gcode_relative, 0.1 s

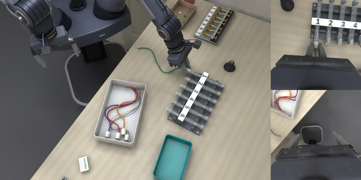R 427 -127 215, 0 0 -100, 0 -100 0, 110. L 542 332 33, 33 27 -91, 62 -78 0, 17. Camera 1018 -17 899, -47 12 -87, 35 94 -6

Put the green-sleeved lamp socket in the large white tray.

T1 G91 G1 X0.4 Y0.5 Z-0.1
T2 G91 G1 X-2.8 Y-2.7 Z-0.3 A0.0 B0.0 C0.0 S0.0
